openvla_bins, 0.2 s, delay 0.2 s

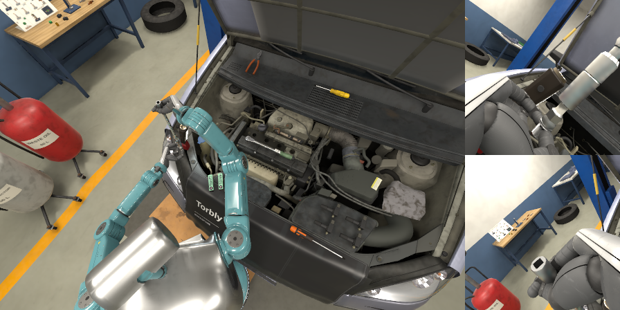R -288 -169 811, -93 16 32, 6 -81 59, 0, tips 9 53 118, 19 39 119, 6 46 61. L -250 -31 1132, 93 -27 24, 35 84 -41, 2, tips 17 -34 106, 19 -57 107, 7 -45 63. Base. Camera 2006, -7 -48 -88

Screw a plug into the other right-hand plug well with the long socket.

128 128 128 128 128 128 1 128 128 128 128 128 128 128 128 128 128 127 126 128 128 128 0 128 128 128 128 128 128 128 128 128 128 128 128
